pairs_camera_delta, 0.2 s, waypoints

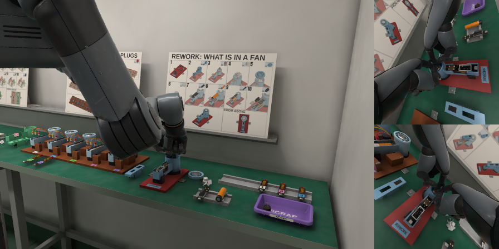R -50 125 925, -5 99 10, 24 -8 97, 0, tips 35 77 94, 30 110 121, 6 40 65, -13 38 60. L -123 107 993, -16 97 20, -94 -9 -32, 0, tips 35 -77 94, 29 -110 121, 6 -40 65, -13 -38 59. Base. Camera 418, 2 -97 -23

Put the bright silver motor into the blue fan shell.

R: position x=-1 y=+4 z=+2 rotation rx=+0.4 ry=-1.2 rz=-0.2 thumb thumb_x=+0 thumb_y=-1 thumb_z=+0 index index_x=+1 index_y=+3 index_z=-2 middle middle_x=+0 middle_y=-1 middle_z=+1 ring ring_x=+0 ring_y=+0 ring_z=+0 | L: position x=+0 y=+5 z=+1 rotation rx=-0.1 ry=+0.6 rz=+0.1 thumb thumb_x=+0 thumb_y=+0 thumb_z=+0 index index_x=+1 index_y=-4 index_z=-2 middle middle_x=+0 middle_y=+1 middle_z=+1 ring ring_x=+0 ring_y=+0 ring_z=+0 | base forward=+0 left=+0 turn_left=+0.0
